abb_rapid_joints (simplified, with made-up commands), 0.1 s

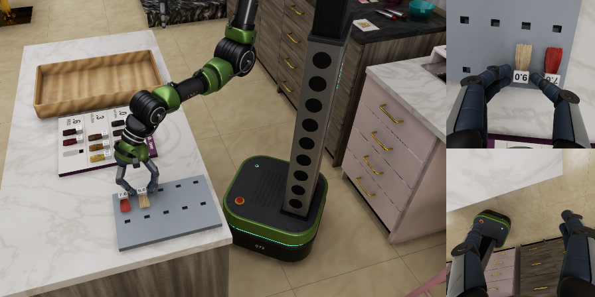R joints 2 39 51 36 -108 65, 663 -178 98, 2 1 -100, 47 -88 0, 126, tips 0 -75 146, 12 74 147, -12 74 147. L joints 70 11 84 8 -55 141, 238 739 37, -23 20 -95, 77 64 -5, 32, tips 0 25 146, 12 -24 147, -12 -23 147. Torso joints 771. Base. Camera -258 1334 845, 29 -69 -67, -92 -38 0
T_ROB_R: MoveAbsJ [2.0,39.4,51.1,36.2,-108.3,65.4], v10, fine, tool0;
T_ROB_R: g_MoveTo 126.1;
T_ROB_R: Set_thumb [0.0,-74.8,145.6];
T_ROB_R: Set_index [11.5,73.6,146.7];
T_ROB_R: Set_middle [-11.5,73.6,146.7];
T_ROB_L: MoveAbsJ [70.3,11.0,83.9,7.5,-55.0,140.6], v10, fine, tool0;
T_ROB_L: g_MoveTo 31.6;
T_ROB_L: Set_thumb [0.0,25.0,145.9];
T_ROB_L: Set_index [11.5,-23.9,147.0];
T_ROB_L: Set_middle [-11.5,-23.5,146.9];
Set_torso [771.3];
Set_base [0.0,0.0,0.0];

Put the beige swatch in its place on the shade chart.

T_ROB_L: MoveAbsJ [70.4,11.1,82.9,7.9,-54.3,140.0], v40, fine, tool0;
T_ROB_L: Set_thumb [0.0,25.2,146.1];
T_ROB_L: Set_index [11.5,-23.8,147.1];
T_ROB_L: Set_middle [-11.5,-23.4,146.9];
Set_base [-0.1,-0.1,0.0];
